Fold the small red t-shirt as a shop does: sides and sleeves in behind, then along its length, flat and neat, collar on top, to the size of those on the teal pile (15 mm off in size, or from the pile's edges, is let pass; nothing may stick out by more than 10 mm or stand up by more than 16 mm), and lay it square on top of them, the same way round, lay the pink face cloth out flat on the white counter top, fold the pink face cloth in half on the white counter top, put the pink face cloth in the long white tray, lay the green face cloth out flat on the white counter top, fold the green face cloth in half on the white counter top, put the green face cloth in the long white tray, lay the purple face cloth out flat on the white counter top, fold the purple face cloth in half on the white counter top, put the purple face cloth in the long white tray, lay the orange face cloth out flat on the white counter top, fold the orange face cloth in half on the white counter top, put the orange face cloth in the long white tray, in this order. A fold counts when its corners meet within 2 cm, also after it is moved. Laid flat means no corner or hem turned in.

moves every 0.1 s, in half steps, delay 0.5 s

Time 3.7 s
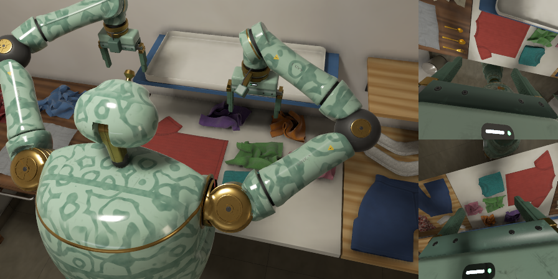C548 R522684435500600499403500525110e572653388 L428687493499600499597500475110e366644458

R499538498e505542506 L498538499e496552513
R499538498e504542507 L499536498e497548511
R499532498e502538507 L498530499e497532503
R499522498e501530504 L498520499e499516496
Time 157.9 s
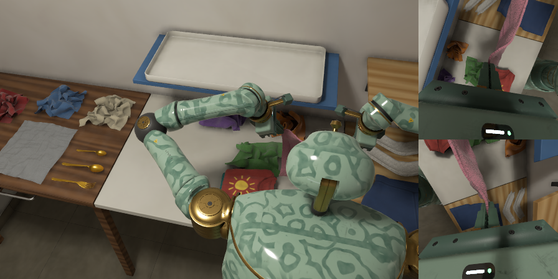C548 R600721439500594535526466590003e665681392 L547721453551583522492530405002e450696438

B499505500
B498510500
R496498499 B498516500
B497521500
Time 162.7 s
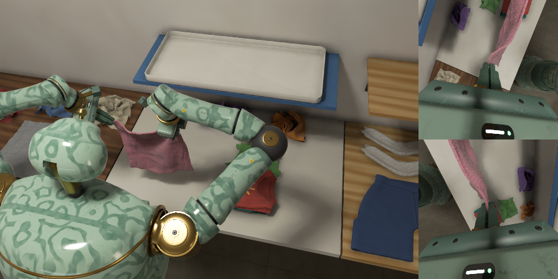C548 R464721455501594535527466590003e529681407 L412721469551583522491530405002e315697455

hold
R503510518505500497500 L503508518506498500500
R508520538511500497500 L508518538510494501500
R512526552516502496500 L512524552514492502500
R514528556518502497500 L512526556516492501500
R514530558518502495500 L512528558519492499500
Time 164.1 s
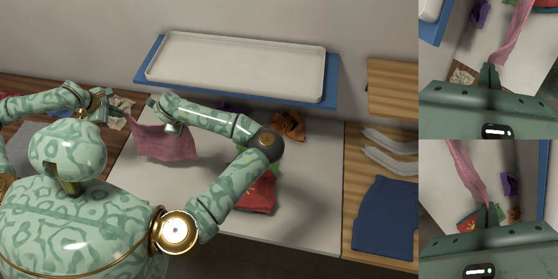C548 R469732476507583555526446580003e529690411 L416731490547576544499550414002e321705459

R511518534507500498500 L506516535
R508514528 L506514529
R506516521 L504514522
R502526507501500502500 L500522508
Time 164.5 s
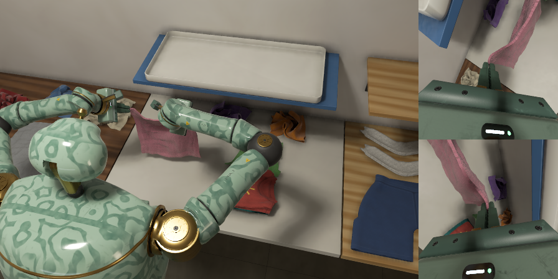C548 R472738487511574567524433570003e528696413 L419737501543569558504563422002e325711461

R500538494499500504500 L498532493
R498542485 L496536486499502502500
R495540482498500501500 L495538482498502501500
R494540477495500503500 L492538477496502501500
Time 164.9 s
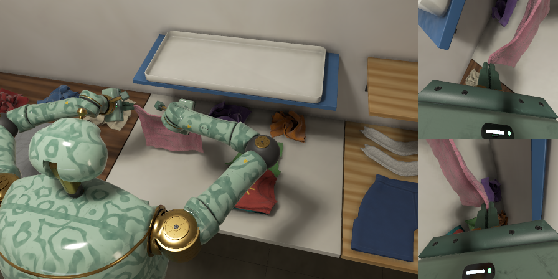C548 R474742494512571570523430567003e527699415 L420741508541567562506566425002e327714462

R493538475493498502500 L492538472493502502500
R492536471491498503500 L493536469491504503500
R493534469491500503500 L493536467491504503500
R493536467489500503500 L491534466491504502500
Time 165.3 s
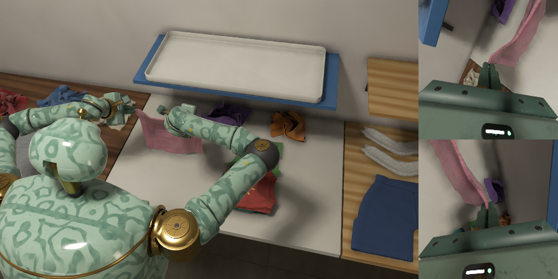C548 R474750493510571569525431568003e528704414 L420747507541567562505566425002e326717461

R491534468489498503500 L489534466489504501500
R491532468489498503500 L490534464489504503500
R491532466489498503500 L492534464488504505500
R491532466487498502500 L492534464486504504500
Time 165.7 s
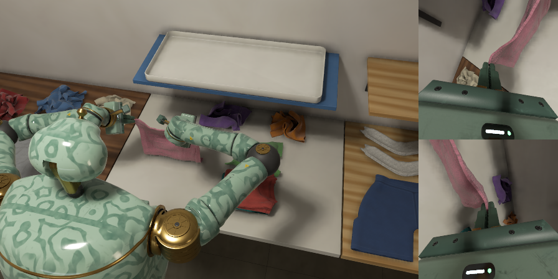C548 R472758488508575565525435572003e529707414 L418755502541571557502562421002e324720459

R491532466486500504500 L492534464487504502500
R489532466486500504500 L491534462489504503500
R489532466487498502500 L491532462489506503500
R491530466487498502500 L490532464489506503500
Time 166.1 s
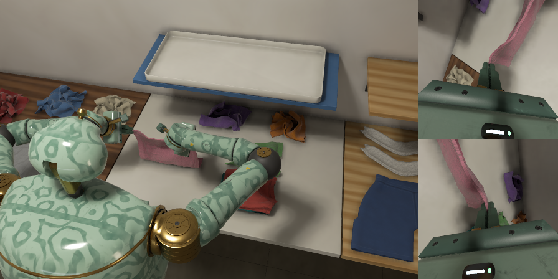C548 R470765481506580559526441577003e529710413 L416763494542576550499556417002e321722458

R491532466489498503500 L490534464489504503500
R491532466489500503500 L490534464489504503500
R491532466489500503500 L492534464489504503500
R491532466491498503500 L492534464491504503500
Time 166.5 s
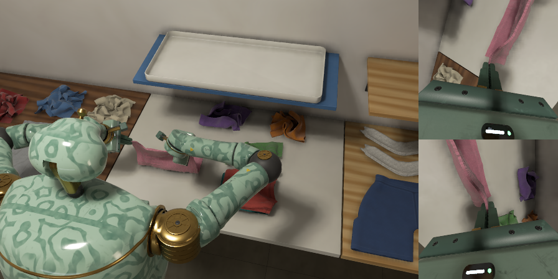C548 R469772474504586551527450582003e530712412 L415770487541581542496548412002e319725456

R491532466491498503500 L492534464491504503500
R491532466491500503500 L492534464491504503500
R491532466491500502500 L490534464491502502500
R491532466493498502500 L490534464493502502500e492510491
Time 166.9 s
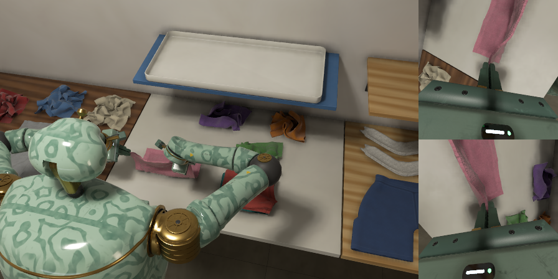C548 R467779467502590544527457586003e530715411 L413777479541585534492541409002e318727454

R491532466494498500500 L489534466496502501500e492510491
R491532466496500501500 L490534464496502501500
R491532468496500501500 L490534464496502501500
R491532466 L492534464
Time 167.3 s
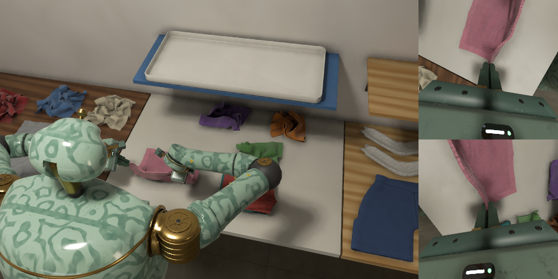C548 R465786460500593538527464589003e530719410 L411784472540588527489534407002e317730452

R491532466498500501500 L492534464498500501500
R491532466498500501500 L490534464498500501500
R492530471e496512499 L491532466
R494518479e497502503 L494520479
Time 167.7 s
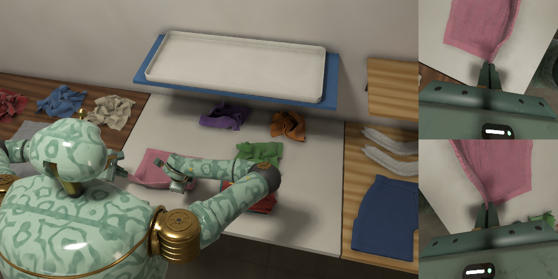C548 R463793453499594534527467591003e530723409 L409791464540589524487531406002e315733450

hold
R501500498
hold
L500500500
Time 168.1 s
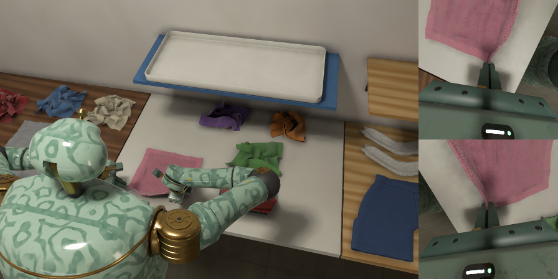C548 R462800446498595532527469591003e529727408 L407799457539589522487529405002e314737447

hold
R502500499
R508500500
R513498500
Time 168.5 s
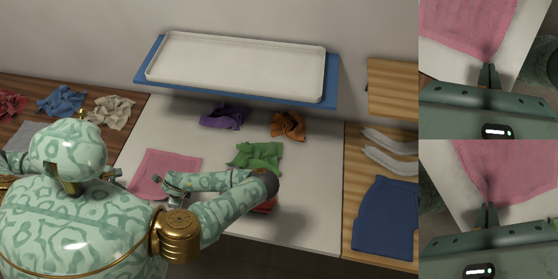C548 R461801445498595533527469591003e529727409 L406801455539589522487529405002e314738447

R513498498
R509500497
R504500499
hold
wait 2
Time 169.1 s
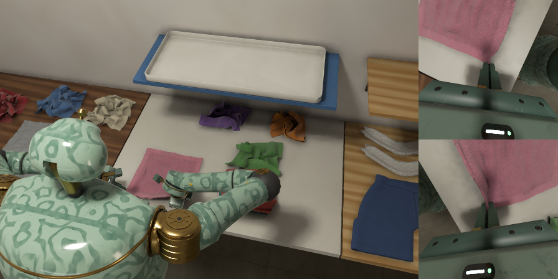C548 R463801445498595533527469591003e531727407 L406801455539589522487529405002e314738447

hold
R497498491496500501514 L498498491497502503516
R495496482489498501519 L497496482494502507520
R495494482485498502500 L497496482491504510500
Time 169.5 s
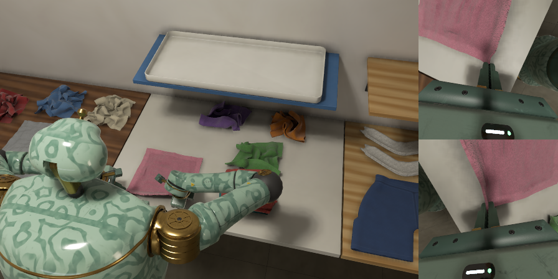C548 R464801445498595533527469591003e531727407 L406801455539589522487529405002e314738447

R495494482482498503500 L496496486490504512500
R496496480482498503500 L493496488488504513500
R494496477480498503500 L491496487488504513500
R493496473482498503500 L490496484490504512500
R493492473483500501500 L488492484491504510500
R495484475485500502500 L489482486491502510500
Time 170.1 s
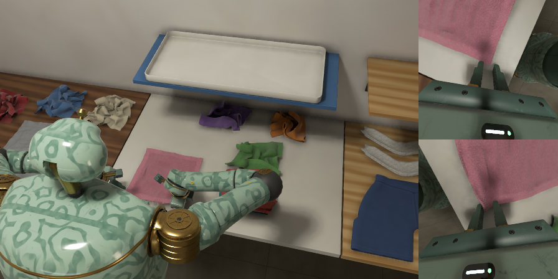C548 R463801442497597525526477594022e531725407 L406800453535592517483524404022e316737449

R494472484489498501500 L494472492493502508500
R499464496494498500500 L499464498
R501464504 L502464501
R501476504 L501476502
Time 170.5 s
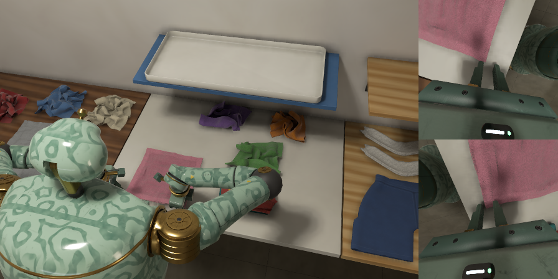C548 R462800437495599512525490596022e531725408 L404799450527596509479515403022e318734451

hold
hold
hold
R505498518 L509496517499500502500
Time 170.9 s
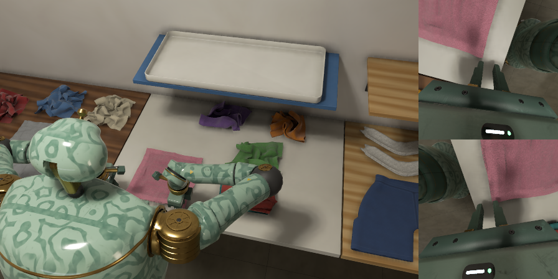C548 R461794434494600505525496597022e531721409 L403793449523597505477511403022e319730454

R511494539498500499503 L520494537498500506503
R515494555 L526494554498500508500
R517496561498500499503 L528496561498500508500
R520496566499500498500 L529498565498500508500
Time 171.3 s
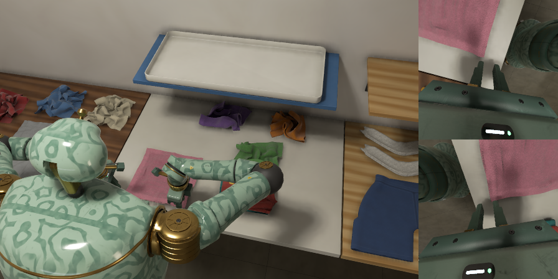C548 R461792435494600505525496597022e531720409 L403791449523597505477511403022e319729454

R520496573 L531498572498502508504
R521500577499500498500 L531502576500502508500
R522504580499500498503 L532506581500500508500
R523508582499500498500 L532510581500500508500
